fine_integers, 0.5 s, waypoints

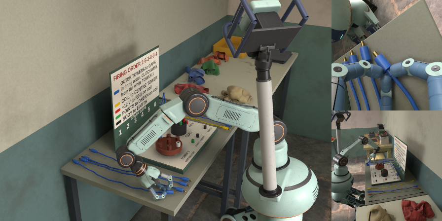R 283 336 8, -57 -35 -75, 63 40 -66, 9, tips 0 -15 131, 15 6 131, -6 2 132. Base. Camera -289 1432 1048, 41 -78 -47, -88 -47 0
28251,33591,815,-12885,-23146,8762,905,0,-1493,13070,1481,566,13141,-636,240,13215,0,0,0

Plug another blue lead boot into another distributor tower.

28117,33443,2779,-12918,-23144,8875,0,0,-1320,13179,803,468,12822,84,173,12717,6,-18,-5
